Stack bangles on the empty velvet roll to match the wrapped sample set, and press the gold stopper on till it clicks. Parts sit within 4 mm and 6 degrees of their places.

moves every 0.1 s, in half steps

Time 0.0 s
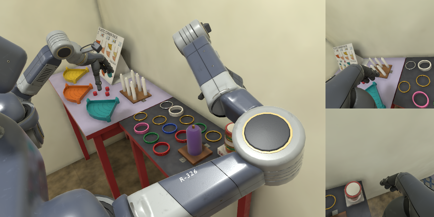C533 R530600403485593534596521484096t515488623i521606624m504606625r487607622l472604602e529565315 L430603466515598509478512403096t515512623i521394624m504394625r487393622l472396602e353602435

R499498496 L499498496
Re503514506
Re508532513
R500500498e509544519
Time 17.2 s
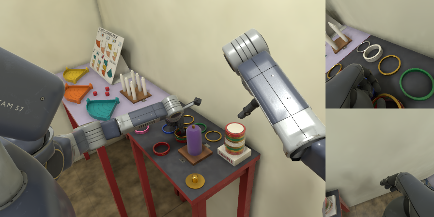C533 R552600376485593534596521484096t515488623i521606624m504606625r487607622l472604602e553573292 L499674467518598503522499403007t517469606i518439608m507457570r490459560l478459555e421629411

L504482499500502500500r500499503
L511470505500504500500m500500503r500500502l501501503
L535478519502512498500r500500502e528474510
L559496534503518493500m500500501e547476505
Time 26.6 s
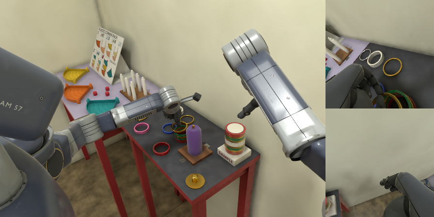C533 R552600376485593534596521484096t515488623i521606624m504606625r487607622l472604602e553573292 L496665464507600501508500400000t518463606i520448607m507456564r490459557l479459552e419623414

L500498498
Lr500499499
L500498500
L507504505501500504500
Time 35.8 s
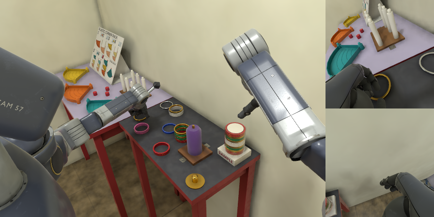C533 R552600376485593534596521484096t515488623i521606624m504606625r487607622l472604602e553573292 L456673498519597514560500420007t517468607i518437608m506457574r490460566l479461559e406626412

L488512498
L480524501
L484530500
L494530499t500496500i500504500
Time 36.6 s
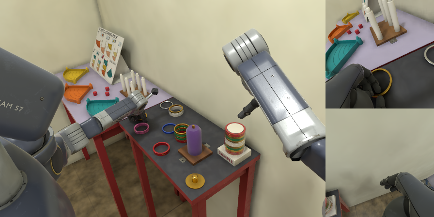C533 R552600376485593534596521484096t515488623i521606624m504606625r487607622l472604602e553573292 L453681498519597514560500420000t517464607i518443608m506457574r490460566l479461559e405629410

Lt500499500i500505500
Lt500498500i501505500
L500498498t500497500i500501500
L500492498t500500499i500502499
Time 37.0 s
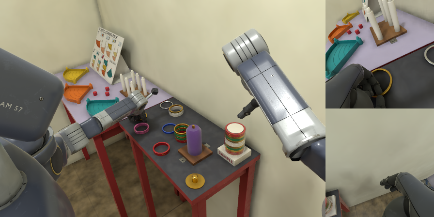C533 R552600376485593534596521484096t515488623i521606624m504606625r487607622l472604602e553573292 L453680498519597514560500420000t517462607i519446609m506457574r490460566l479461559e406629410

L501484496t501498498i501504497m500500498r500499498l500500498
L504464485500504498500t501496497i501506496m500500497r500500497
L510450470500506500500t501496498i501504497m500500497r500500497l501500497e480490501
L518456441500508500500t500497499i500503499m500500497r500500497e473502492
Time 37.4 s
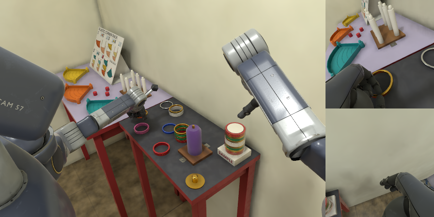C533 R552600376485593534596521484096t515488623i521606624m504606625r487607622l472604602e553573292 L454673494520597514557500418000t518463606i519448608m506457571r490460563l479461557e403628410

L530472413500510500500i501504498m500500497r500500497l501499498e471518482
L534484400500512500500t501496498m500500497r500500497l500500498e477526477
L536488398500514500500t501495498i501505497m500500497r500500497l500500498e483526478
L536490400500512500500t501494497m500500497l500500498e489524479
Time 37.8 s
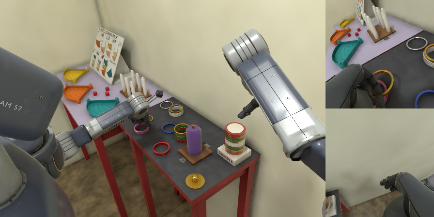C533 R552600376485593534596521484096t515488623i521606624m504606625r487607622l472604602e553573292 L462669473521597513550501413000t517463606i519448608m507456567r490460559l479460554e397633405

L536494400498512500500i501506496m500500497r500499497l500499498e495524482
L536500398498514500500m500500497l500499498e499524482
L536504398498514500500l500499498e503524481
L534506400500512500500e508522483
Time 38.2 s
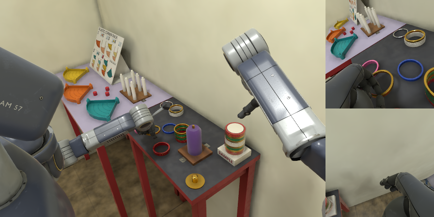C533 R552600376485593534596521484096t515488623i521606624m504606625r487607622l472604602e553573292 L470670451522597510541500409000t517463606i519448608m507456564r490459557l478459552e396638401

L533508404500512500500m500499499r500499499l500499499e512520486
L527506421498510500500e513516490
L518504445498506500500e513512494
L510502470r499498499e508506499
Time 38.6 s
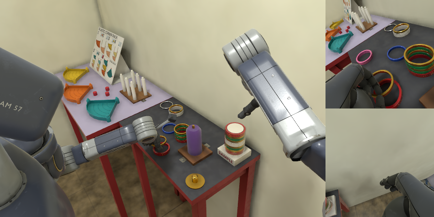C533 R553600376485593534596521484096t515488623i521606624m504606625r487607622l472604602e553573292 L475671437523597509536500407000t517463606i519448608m507455563r490458556l478458551e398642398

hold
hold
hold
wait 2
L500500500
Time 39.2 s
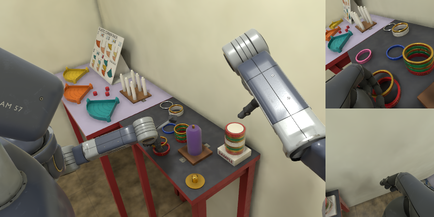C533 R552600376485593534596521484096t515488623i521606624m504606625r487607622l472604602e553573292 L475671436523597508536500407000t517463606i519448608m507455563r490457556l478458551e398642398

hold
hold
hold
L503504492506500501500
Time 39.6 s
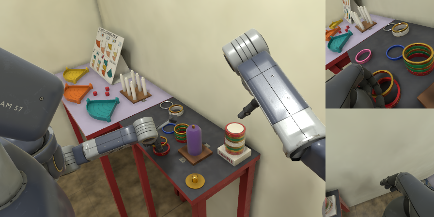C533 R552600376485593534596521484096t515488623i521606624m504606625r487607622l472604602e553573292 L475671437523597509536500407000t517463606i519448608m507455563r490457556l478458551e398642398

L508510485510500503500
L510514482510502503500
L508516487508500501500
L505514491
